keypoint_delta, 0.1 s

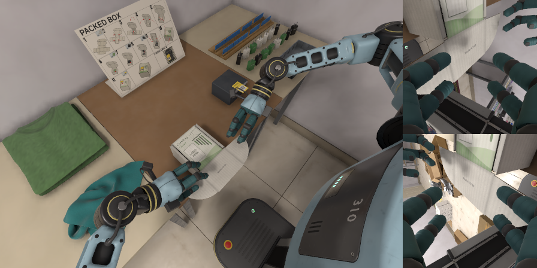R 101 501 285, -46 58 -67, 32 82 48, 57, tips 18 -37 131, 19 36 131, -19 36 131, -19 -37 131. L -29 503 153, 66 57 48, 46 -82 34, 43, tips 19 32 131, 19 -28 130, -19 -28 130, -19 30 130. Base. Camera 654, -2 86 51, 100 2 0

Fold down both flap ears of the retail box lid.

R499501501500495496503503500t500500500i500500500m500501500r500500500 L499501501508487504494512494t500506500i500490501m500490501r500507501 B500500500
